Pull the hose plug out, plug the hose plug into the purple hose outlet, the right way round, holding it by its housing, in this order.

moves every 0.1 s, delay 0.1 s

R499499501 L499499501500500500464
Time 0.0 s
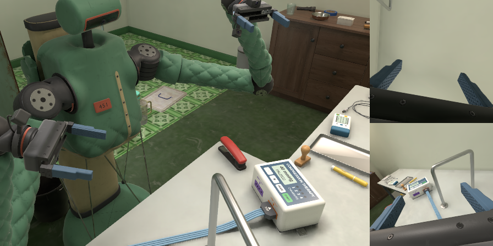C534 R460608380598521499497509400110e373717375 L566571479537513408593499537110e591666584

L499504496503502498500
L498512489508505496500
L497520482511507495500
L497526476513508493500
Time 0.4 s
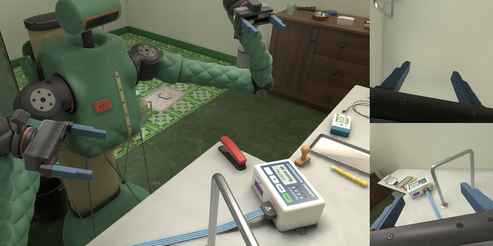C534 R460608380598521499497509400110e373717375 L565575475533519408594492532074e591666584

L497529474514508492500
L497529474515509493500
L496529474515509493500
L497529475515509493500
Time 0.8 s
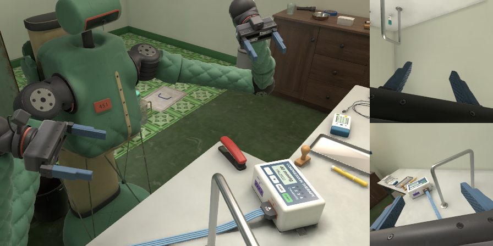C534 R460608380598521499497509400110e373717375 L564590461523538411596474514074e591665580

L497529475514509493500
L497528475514509492500
L497528477515508492500
L498527478515508493500
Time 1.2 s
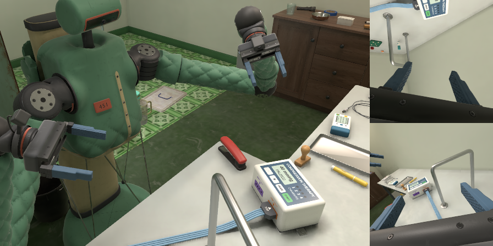C534 R460608380598521499497509400110e373717375 L563602451518553417593464496074e592663575

L498527477515509493500
L498527477515509493500
L498526479514508493500
L499526479514509492500
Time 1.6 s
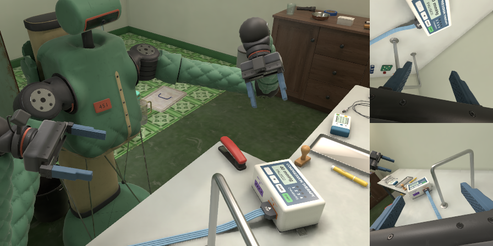C534 R460608380598521499497509400110e373717375 L563616439514571431586457473074e592659564

L499526480515509492500e498497475
R500498502 L499525481515508493500e497497473
L499526481514508493500e497494476
L499526482514509493500e499481482
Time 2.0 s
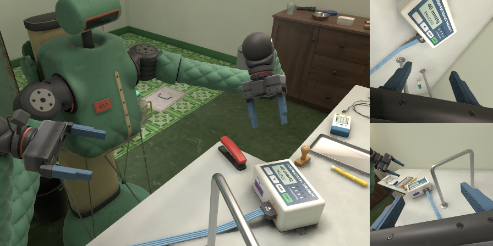C534 R460608380598521499497509400110e373716375 L562628430515583447576456451074e591656553

L498525483515509492500e500477484
L499523484514508492500e498479480
L499524484514508493500e498477482
L499525485515509493500e498473483
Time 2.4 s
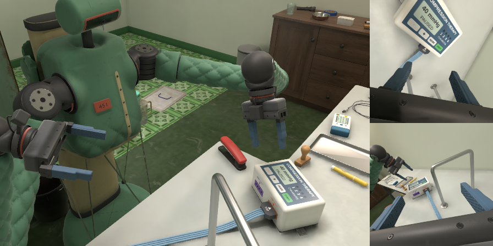C534 R460608380598521499497509400110e373716375 L562640421519592465563461433074e591645547

L499524486514509493500e497469481
L499524486514509493500e495464481
L500523487514509493500e493470477
L499523488514508492500e491473474
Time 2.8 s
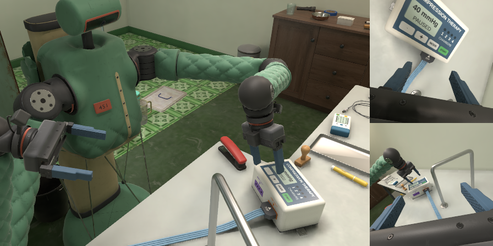C534 R460608380598521499497509400110e373716374 L562651415525595481550471419074e590633541

L499523489514508492500e490475474
L499523490514509493500e488475472
L499523491515509493500e486477470
L499523492515509493500e484476469
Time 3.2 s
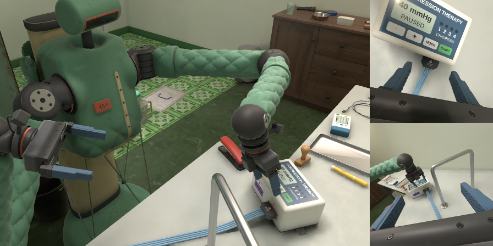C534 R460608380598521499497509400110e373716374 L562663409536593501534488407074e584617528

L498520494512507494500e485482472
L499514496509505495500e489494477
L499510498505504497500e493502483
L500503500502502499500
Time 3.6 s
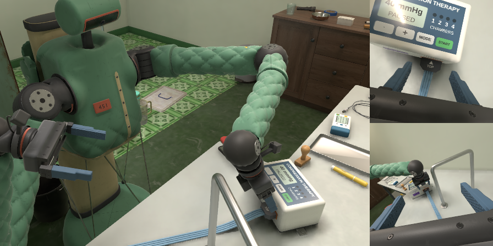C534 R460608380598521499497509400110e373716374 L561671407543590511526499403074e580612521

hold
hold
hold
hold
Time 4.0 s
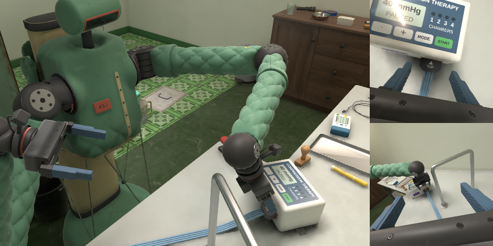C534 R460608380598521499497509400110e373716374 L561671407543589511525500403074e580611520

hold
L500498502
hold
L499498502
hold
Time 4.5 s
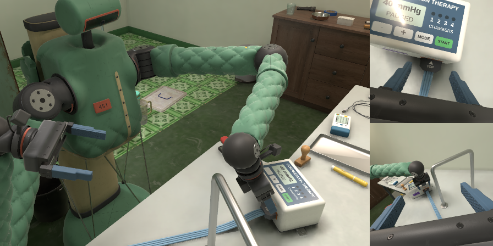C534 R460608380598521499497509400110e373716374 L561671407543589511525500403074e580611520

hold
L501505502
L502512502
L503518502
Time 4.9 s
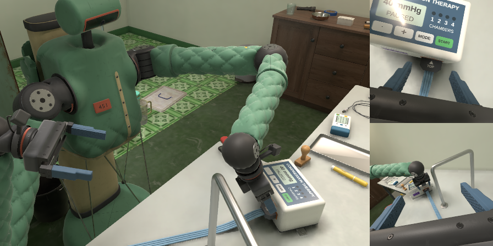C534 R460608380598521499497509400110e373716374 L561672407543589511525500403074e580612520

L504520503
L505519503
L506515503
L505511503
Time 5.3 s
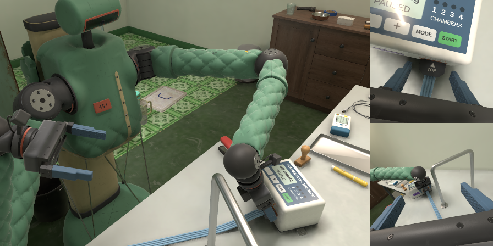C534 R460608380598521499497509400110e373716374 L563681407543589511525500403074e581617520

L503507503
L502503502
hold
hold
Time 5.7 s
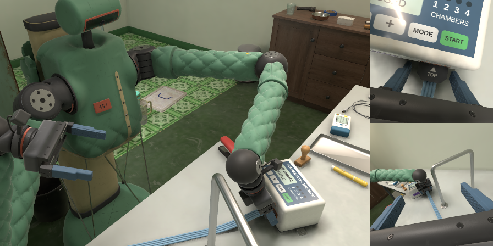C534 R460608380598521499497509400110e373716374 L565685408543589511525500403074e581619521

L500498501500500500460
L500498501500500500460
L499498501499500500460
L499498501499500500460
L500498502500500500460
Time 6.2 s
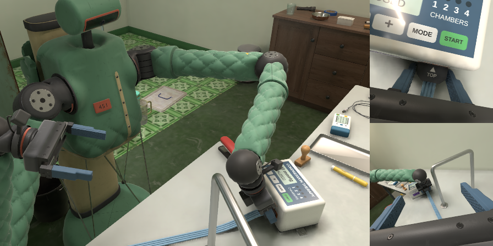C534 R460608380598521499497509400110e373716374 L565685408543590511525500403051e581619521

L500498502500500500490
L500498502500500500490
L500498502500500500490
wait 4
L497498501
L495498501
L492498500
L488498499
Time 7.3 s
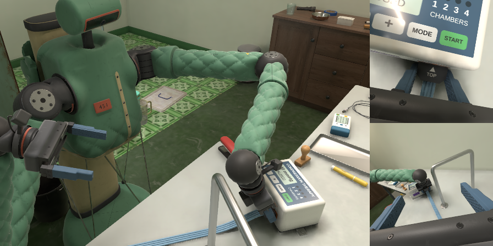C534 R460608380598521499497509400110e373716374 L565685408544589511525500403051e581618520

L485498498
L483498498
L482498500
L486499504
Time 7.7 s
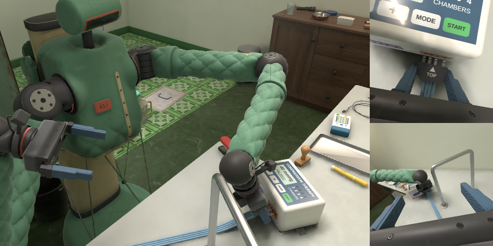C534 R459608380598521499497509400110e373716374 L558684407543589511525500403051e580618518

L490500512
L492499520
L492498527
L491498531
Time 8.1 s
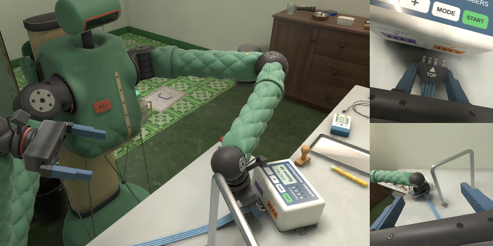C534 R460608380598521499497509400110e373716374 L555685412543590511525500403051e581618521

L492499530
L494499528
L498499523
L504499518
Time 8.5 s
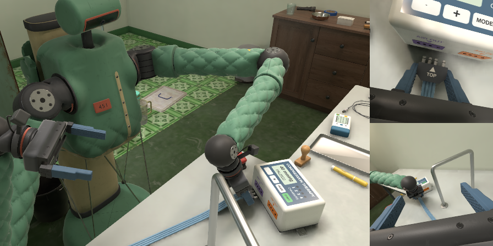C534 R460608380598521499497509400110e373716374 L552685425543589511525500403051e585618529

L507499511
L507499505
L504499502
hold
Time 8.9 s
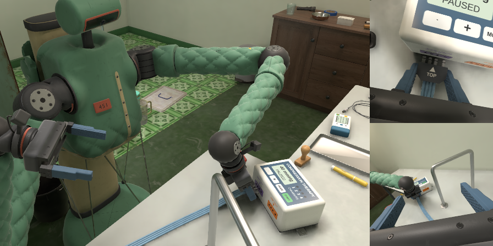C534 R460608380598521499497509400110e373716374 L555685428543590511525500403051e587618535

hold
L501498502
L502498502
L503498502
L503498502
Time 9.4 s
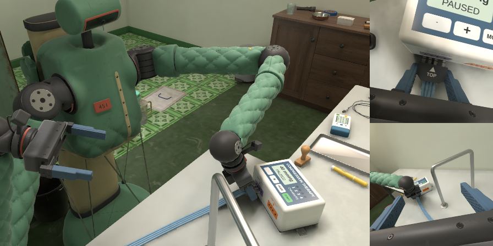C534 R460608380598521499497509400110e373716374 L555685429543590511525500403051e587618535

L504498502
L505498502
L507498503
L508498504
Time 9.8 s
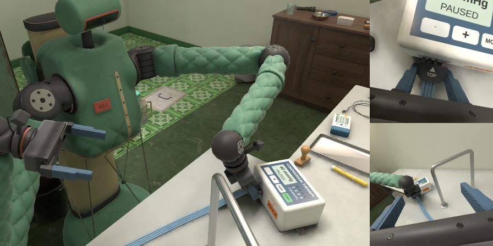C534 R460608380598521499497509400110e373716374 L557685429543590511525500403051e587618537

L509498504
L510498504
L511498504
L512499504
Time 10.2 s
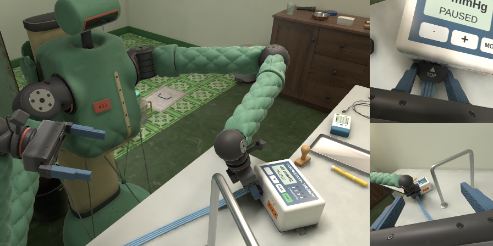C534 R459608380598521499497509400110e373716374 L558685429542590511525500403051e588619538

L511499504
hold
L505498503
L502498502
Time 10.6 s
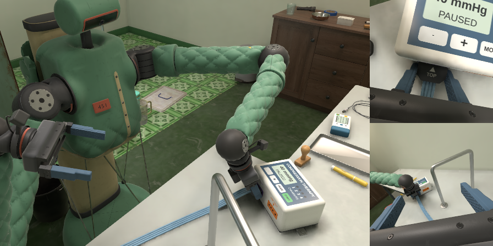C534 R459608380598521499497509400110e373716374 L559685429542590511525500403051e588619538

L499498501
L497498501
hold
L497498502
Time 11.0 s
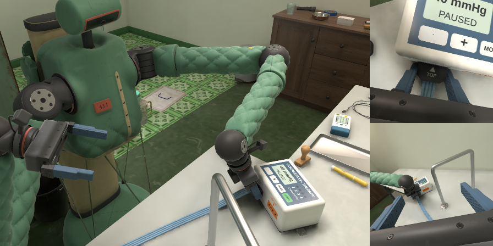C534 R460608380598521499497509400110e373716374 L559685429543590511525500403051e588618538

hold
hold
L498498502
L499498502500500500523
hold
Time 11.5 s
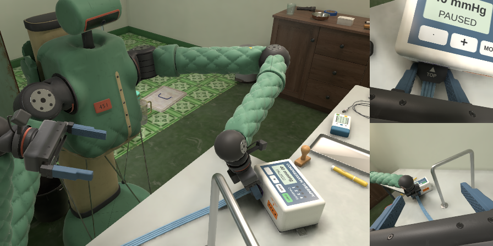C534 R460608380598521499497509400110e373716374 L559685429544589511525500403051e587618537

hold
hold
L500497501
L496489500e498496495
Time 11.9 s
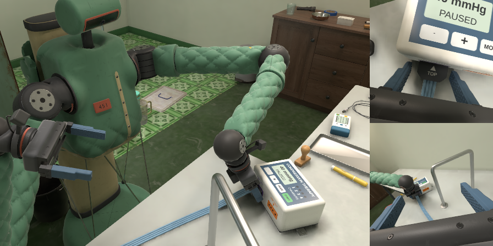C534 R459608380598521499497509400110e373716374 L559684429544589511525500403074e587618537

L492479499e494477493
L488466498e491465492
L487455498e490465493
L489450499e487457496
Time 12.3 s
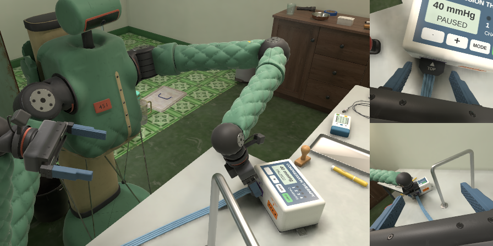C534 R460608380598521499497509400110e373716374 L556676429544589511525500403074e585608536

L493452500e487461498
L495460500e491476498
L497473500
L498485500
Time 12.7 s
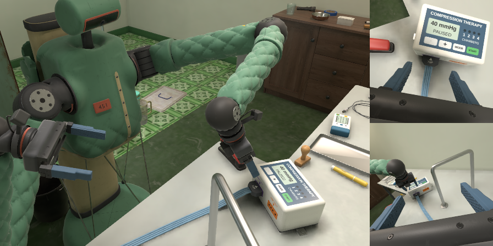C534 R460608380598521499497509400110e373716374 L552655428544589511525500403074e580591536

L499495501
hold
hold
hold
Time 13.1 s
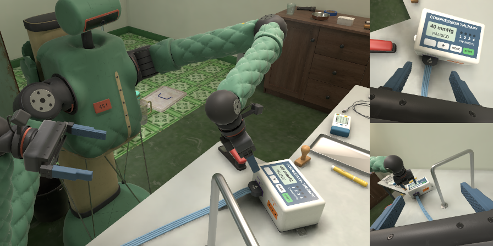C534 R460608380598521499497509400110e373716374 L552653428543589511525500403074e580590536

hold
hold
hold
hold
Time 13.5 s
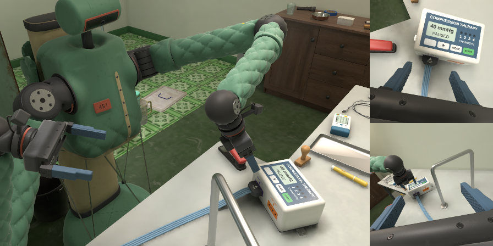C534 R460608380598521499497509400110e373716374 L551653428544589511525500403074e580590536

hold
hold
hold
hold
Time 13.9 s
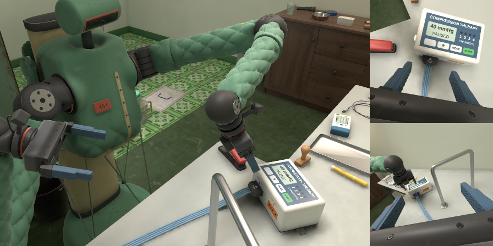C534 R460608380598521499497509400110e373716374 L551653428544589511525500403074e580590536

done
